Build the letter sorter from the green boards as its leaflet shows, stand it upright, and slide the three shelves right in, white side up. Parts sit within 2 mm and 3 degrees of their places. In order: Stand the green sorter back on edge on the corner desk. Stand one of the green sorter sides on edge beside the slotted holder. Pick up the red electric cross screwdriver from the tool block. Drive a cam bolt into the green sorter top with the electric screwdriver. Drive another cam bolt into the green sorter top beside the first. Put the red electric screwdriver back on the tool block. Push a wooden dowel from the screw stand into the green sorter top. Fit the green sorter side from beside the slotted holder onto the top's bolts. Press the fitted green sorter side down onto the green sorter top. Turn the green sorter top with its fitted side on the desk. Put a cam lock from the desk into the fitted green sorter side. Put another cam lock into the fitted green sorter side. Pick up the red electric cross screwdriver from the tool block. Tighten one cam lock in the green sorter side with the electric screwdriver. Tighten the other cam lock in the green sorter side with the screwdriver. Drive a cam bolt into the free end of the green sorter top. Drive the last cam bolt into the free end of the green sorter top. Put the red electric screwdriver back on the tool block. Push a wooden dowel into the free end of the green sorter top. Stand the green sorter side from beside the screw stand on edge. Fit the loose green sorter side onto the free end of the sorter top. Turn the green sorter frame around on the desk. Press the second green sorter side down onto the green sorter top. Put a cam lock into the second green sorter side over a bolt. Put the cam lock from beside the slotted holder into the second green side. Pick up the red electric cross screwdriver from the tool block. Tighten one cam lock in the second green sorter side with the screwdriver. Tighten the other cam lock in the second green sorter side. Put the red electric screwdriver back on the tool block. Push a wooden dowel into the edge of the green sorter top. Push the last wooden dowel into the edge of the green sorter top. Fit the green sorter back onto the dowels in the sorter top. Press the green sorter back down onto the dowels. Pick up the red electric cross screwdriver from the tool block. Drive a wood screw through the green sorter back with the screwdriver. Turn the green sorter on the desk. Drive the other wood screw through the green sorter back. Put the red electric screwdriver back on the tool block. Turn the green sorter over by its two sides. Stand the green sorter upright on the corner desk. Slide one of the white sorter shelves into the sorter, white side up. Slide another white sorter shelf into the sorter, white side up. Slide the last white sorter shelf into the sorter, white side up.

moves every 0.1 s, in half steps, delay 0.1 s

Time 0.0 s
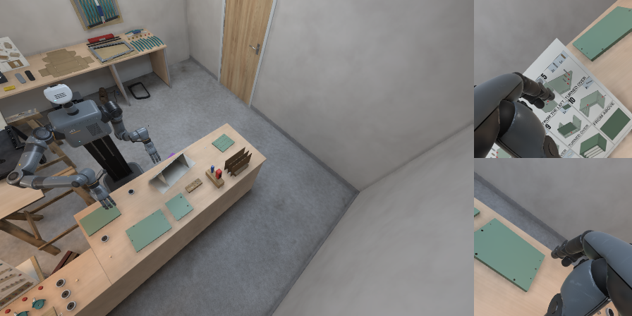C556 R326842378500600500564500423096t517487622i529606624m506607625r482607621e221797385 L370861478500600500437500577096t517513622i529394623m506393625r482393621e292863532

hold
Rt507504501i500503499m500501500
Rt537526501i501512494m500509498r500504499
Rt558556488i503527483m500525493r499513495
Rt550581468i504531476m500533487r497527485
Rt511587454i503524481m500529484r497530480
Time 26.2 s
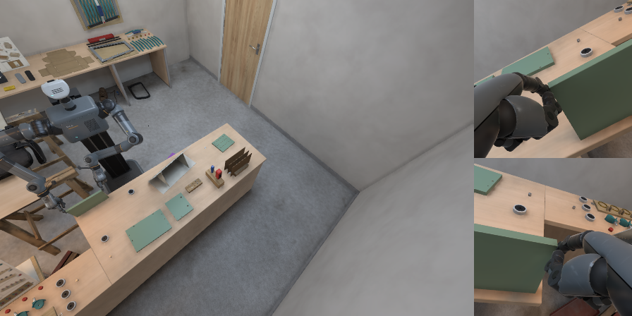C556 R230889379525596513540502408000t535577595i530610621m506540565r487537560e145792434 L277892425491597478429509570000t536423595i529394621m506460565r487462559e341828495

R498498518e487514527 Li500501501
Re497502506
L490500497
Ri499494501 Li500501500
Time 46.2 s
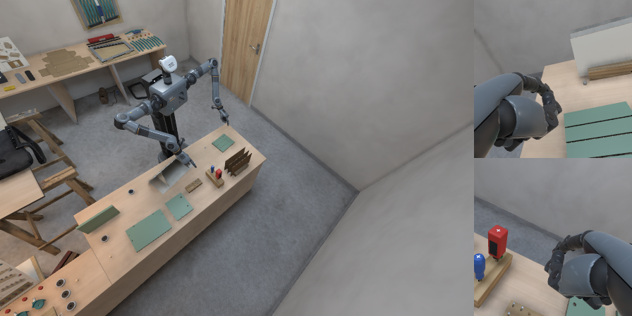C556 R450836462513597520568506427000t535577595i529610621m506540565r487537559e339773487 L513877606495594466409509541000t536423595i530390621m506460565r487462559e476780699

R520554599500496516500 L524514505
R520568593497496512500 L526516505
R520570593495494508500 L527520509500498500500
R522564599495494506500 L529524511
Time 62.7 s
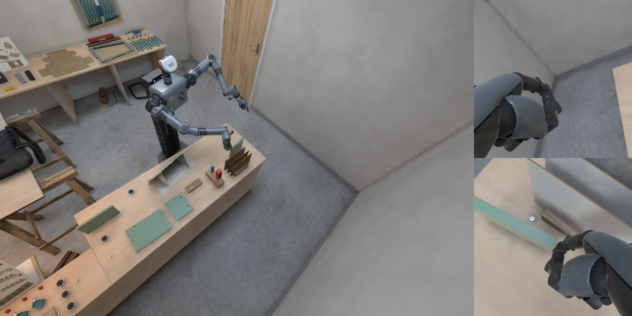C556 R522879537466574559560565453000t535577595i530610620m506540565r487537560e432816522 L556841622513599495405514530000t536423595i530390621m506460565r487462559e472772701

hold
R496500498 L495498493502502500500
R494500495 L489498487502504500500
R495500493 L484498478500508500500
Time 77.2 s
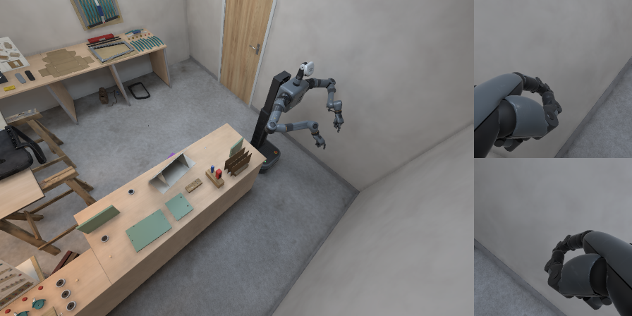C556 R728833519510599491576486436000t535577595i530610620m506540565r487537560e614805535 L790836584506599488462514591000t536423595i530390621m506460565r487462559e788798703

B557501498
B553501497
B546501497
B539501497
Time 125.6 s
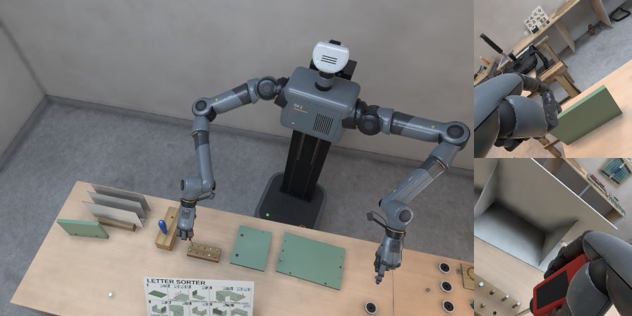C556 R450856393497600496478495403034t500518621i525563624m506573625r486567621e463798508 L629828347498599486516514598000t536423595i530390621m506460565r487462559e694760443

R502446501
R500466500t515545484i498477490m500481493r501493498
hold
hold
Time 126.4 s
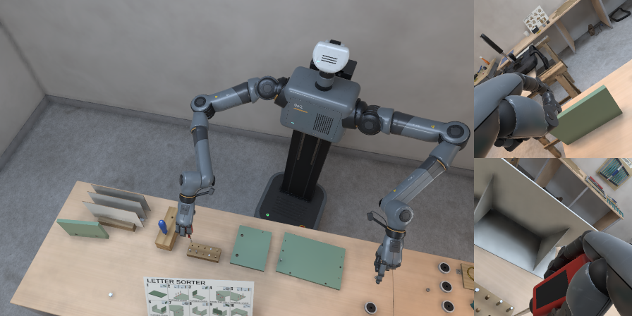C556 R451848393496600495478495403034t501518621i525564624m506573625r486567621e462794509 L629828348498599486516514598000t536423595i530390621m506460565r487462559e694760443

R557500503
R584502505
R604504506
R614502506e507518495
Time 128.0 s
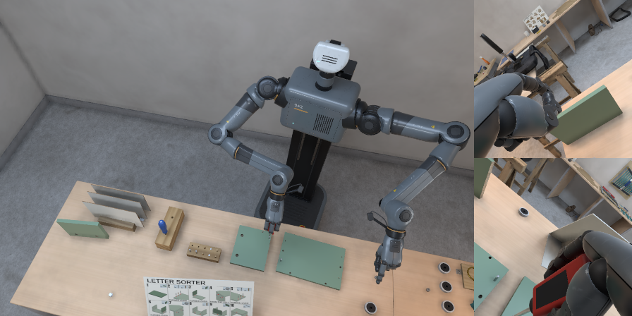C556 R545853399497600496478496403034t501518621i525564624m506573625r486567621e484818485 L629828348498599486516514598000t536423595i530390621m506460565r487462559e694760443

R584502505498498499500e548516462
R559500505e533510473
R533500504
R513498500
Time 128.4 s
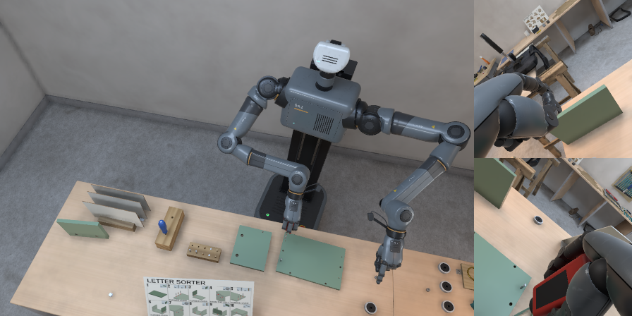C556 R559854400497600495479495402034t501518621i525564624m506573625r486567621e492820479 L629828347498599486516514598000t536423595i530390621m506460565r487462559e694760443

hold
hold
hold
R500498503
R500500503
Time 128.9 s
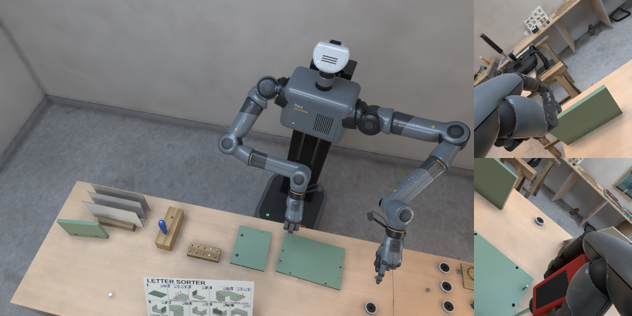C556 R559854400497600495479495402034t501518621i525564624m506573625r486567621e492820479 L629828348498599486516514598000t536423595i530390621m506460565r487462559e694760443

R500514503502502501500
R499528504500502503500
R499528504
R500522503
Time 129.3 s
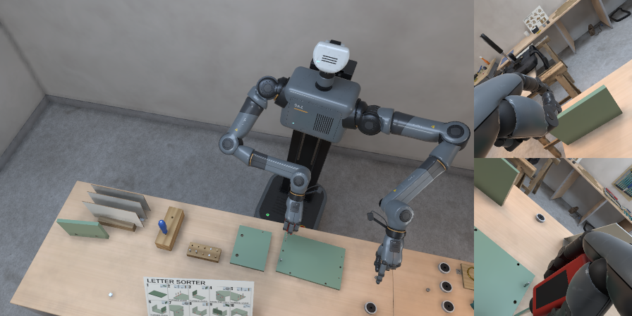C556 R559858400496600496478495403034t501518621i525564624m506573625r486567621e492822480 L629828348498599486516514598000t536423595i530390621m506460565r487462559e694760443

R502512501
hold
hold
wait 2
R500498503
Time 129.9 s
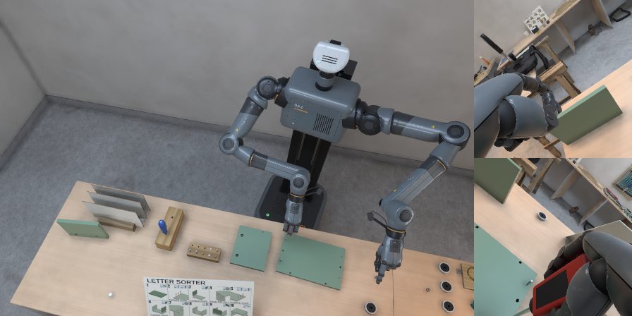C556 R559861400496600496478495403034t501518621i525564624m506573625r486567621e493823481 L629828348498599486516514598000t536423595i530390621m506460565r487462559e694760443

R500500503
R502502501
R500504500
R500504500t513546484r501494499
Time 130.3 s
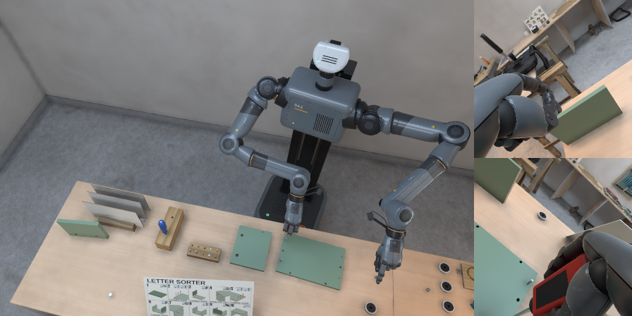C556 R559862400496600496478495403034t501518621i525564624m506573625r486567621e493823481 L629828348498599486516514598000t536423595i530390621m506460565r487462559e694760443

R500502500
R500504500
R499506502
R499498502
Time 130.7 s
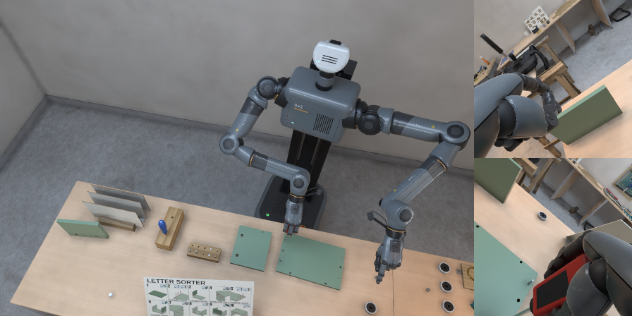C556 R559862400496600495478494403034t500518621i525563624m506573625r486568622e493823481 L629828348498599486516514598000t536423595i530390621m506460565r487462559e694760443

hold
R500498500
hold
hold
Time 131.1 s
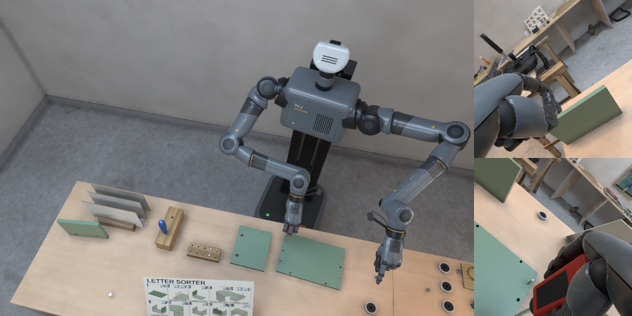C556 R559862400496600496478495403034t500518621i525563624m506573625r486568622e493823481 L629828347498599486516514598000t536423595i530390621m506460565r487462559e694760443

hold
hold
R500496500
R501496498
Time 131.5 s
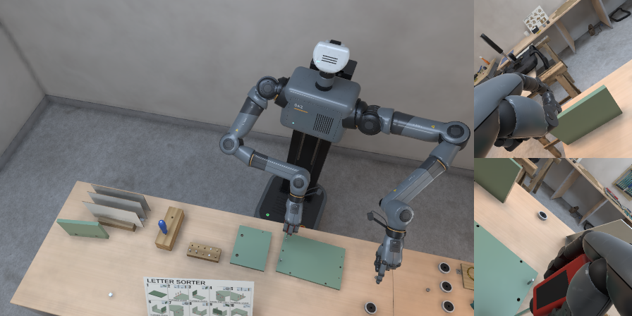C556 R559862400496600496478495403034t500518621i525563624m506573625r486568622e493823481 L629828348498599486516514598000t536423595i530390621m506460565r487462559e694760443

R501498498
R502502501
hold
R500502500
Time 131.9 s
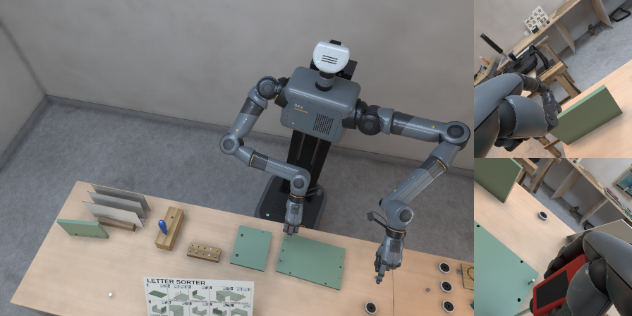C556 R559863400496600496478495403034t500518621i525563624m506573625r486568622e493823481 L629828348498599486516514598000t536423595i530390621m506460565r487462559e694760443

R500504500
R499504502
R500498500
R500498500
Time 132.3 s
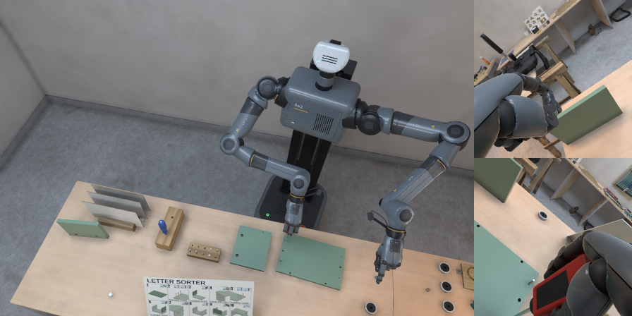C556 R559863400496600495478495403034t500518621i525563624m506573625r486568622e493824481 L629828348498599486516514598000t536423595i530390621m506460565r487462559e694760443

hold
hold
hold
hold
hold
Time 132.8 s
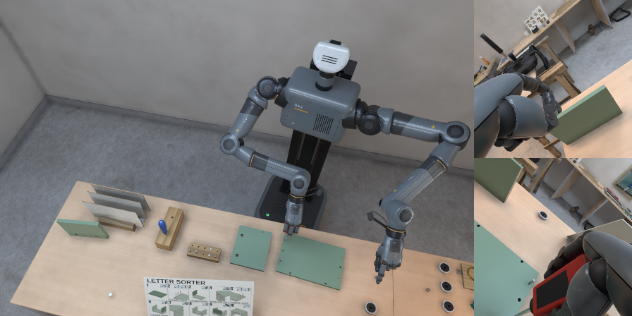C556 R559863400496600496478495403034t500518621i525563624m506573625r486568622e493824481 L629828348498599486516514598000t536423595i530390621m506460565r487462559e694760443

R499502502
R499504502
R499508502t515546484m500480492r501493498
hold
R500510500
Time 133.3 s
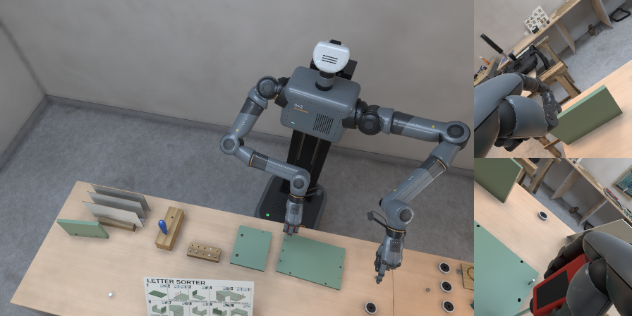C556 R559863400496600495478494403034t500518621i525563624m506573625r486567622e493824481 L629828348498599486516514598000t536423595i530390621m506460565r487462559e694760443

R500510500
hold
hold
hold
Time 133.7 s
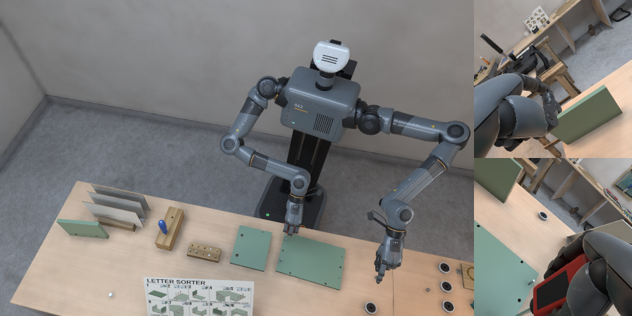C556 R559863400496600495478494403033t500518621i525563624m506573625r486567622e493824481 L629828348498599486516514598000t536423595i530390621m506460565r487462559e694760443

hold
hold
hold
hold
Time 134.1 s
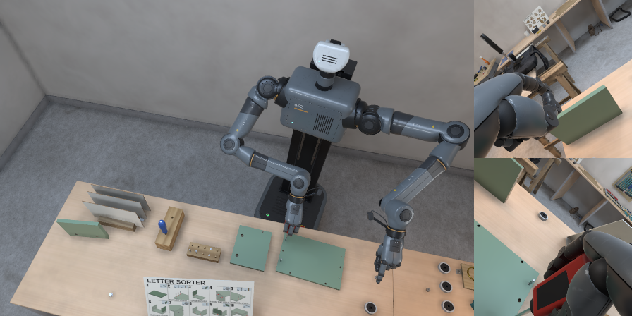C556 R559863400496600495478494403033t500518621i525563624m506573625r486567622e493824481 L629828348498599486516514598000t536423595i530390621m506460565r487462559e694760443

hold
hold
Rt517546484
hold
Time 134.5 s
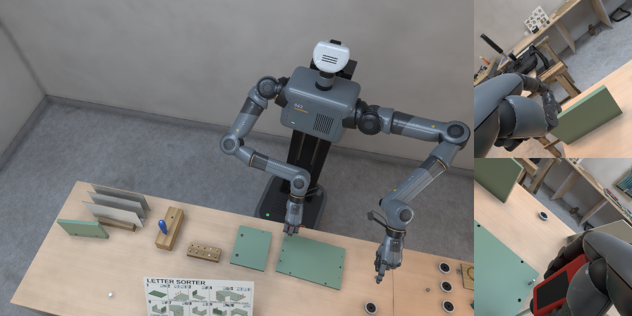C556 R559863400496600495479494403033t500518621i525563624m506573625r486567622e493824481 L629828348498599486516514598000t536423595i530390621m506460565r487462559e694760443

hold
hold
hold
hold
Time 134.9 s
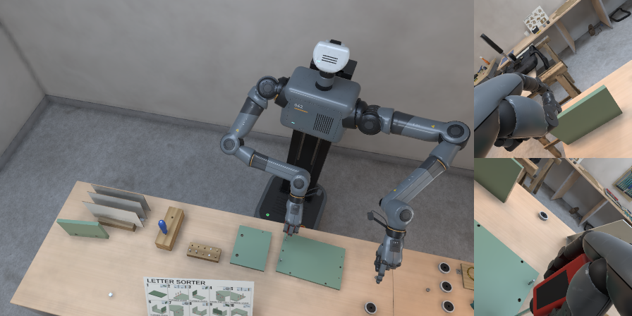C556 R559863400496600495479494402034t501518621i525563624m506573625r486567622e493824481 L629828348498599486516514598000t536423595i530390621m506460565r487462559e694760443

R499510502
R499516502
R499522502
R499526502
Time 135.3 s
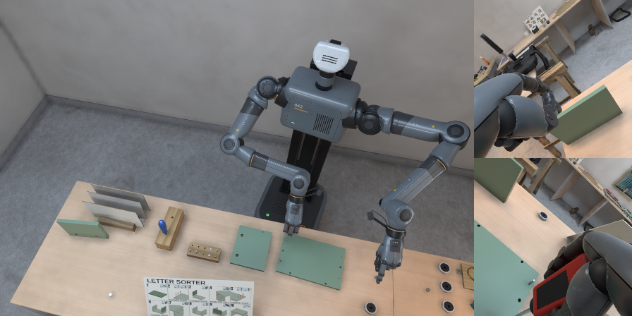C556 R559863400496600495479494403034t500518621i525563624m506573625r486567622e493824481 L629827348498599486516514598000t536423595i530390621m506460565r487462559e694760443

R499528502t520546484m500481494r501491497
R497530500
R496532502
hold
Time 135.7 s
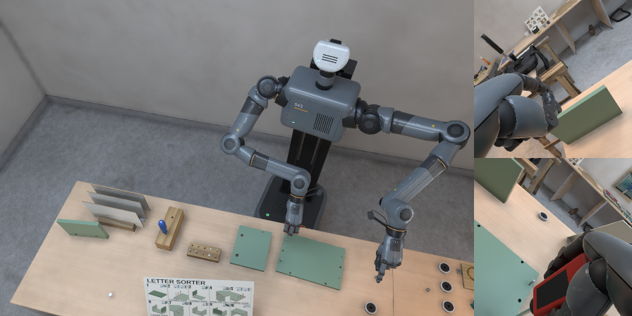C556 R559864400495600495479494402034t502517621i525563624m506573625r486566621e494824481 L629827348498599486516514598000t536423595i530390621m506460565r487462559e694760443

hold
R497532500
hold
hold
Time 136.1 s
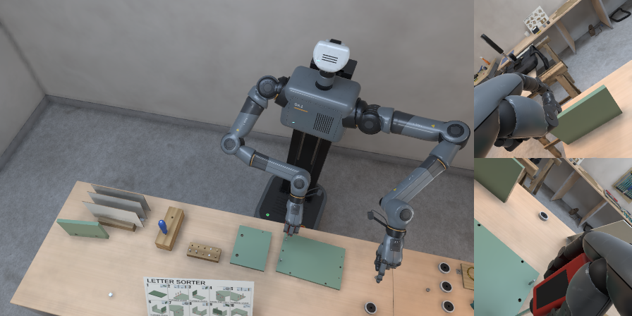C556 R560864400495600495479494402034t502517621i525563624m506573625r486566621e494824481 L629827348498599486516514598000t536423595i530390621m506460565r487462559e694760443

R496532502
hold
hold
R497532500
